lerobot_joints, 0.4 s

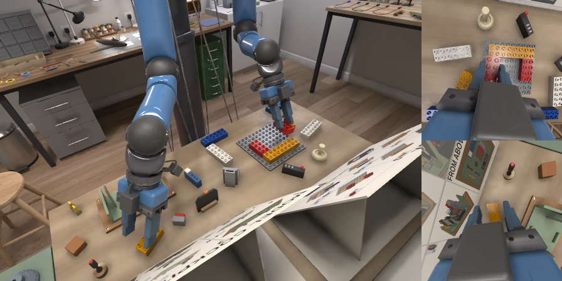R joints 43 14 87 -16 -77 33, 426 -622 64, 11 -47 -88, -97 -24 0, 50. L joints -43 7 96 -12 -75 23, 480 -95 69, 48 -17 -86, -34 -94 -1, 30. Torso joints 768. Base. Camera 729 -670 530, -54 52 -66, 74 67 -8
{"right_j1.pos": 43.2, "right_j2.pos": 13.7, "right_j3.pos": 87.1, "right_j4.pos": -15.7, "right_j5.pos": -76.7, "right_j6.pos": 33.2, "right_grip.pos": 54, "left_j1.pos": -43.0, "left_j2.pos": 7.3, "left_j3.pos": 95.7, "left_j4.pos": -12.1, "left_j5.pos": -75.2, "left_j6.pos": 23.1, "left_grip.pos": 32, "t1.pos": 768.0, "forward.pos": 0.0, "left.pos": 0.0, "turn_left.pos": 0.0}

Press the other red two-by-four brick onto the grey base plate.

{"right_j1.pos": 43.3, "right_j2.pos": 13.8, "right_j3.pos": 86.3, "right_j4.pos": -15.9, "right_j5.pos": -76.0, "right_j6.pos": 33.4, "right_grip.pos": 54, "left_j1.pos": -45.4, "left_j2.pos": 8.9, "left_j3.pos": 90.3, "left_j4.pos": -15.8, "left_j5.pos": -73.7, "left_j6.pos": 32.3, "left_grip.pos": 22, "t1.pos": 768.0, "forward.pos": 0.0, "left.pos": -0.1, "turn_left.pos": 0.0}
